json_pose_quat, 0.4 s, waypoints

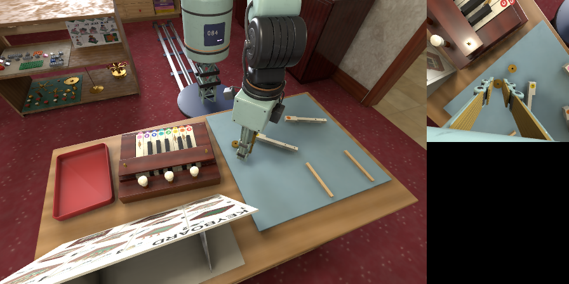R 933 -183 823, -1 0 -100, -65 76 1, 27. Camera 1247 -414 1332, -58 23 -78, 33 94 2
{"arm": {"position": [0.933, -0.183, 0.823], "rotation": [0.005, 0.349, -0.937, -0.002], "gripper": 0.027}}

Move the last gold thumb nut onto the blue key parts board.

{"arm": {"position": [0.933, -0.182, 0.796], "rotation": [0.001, 0.346, -0.938, 0.000], "gripper": 0.042}}
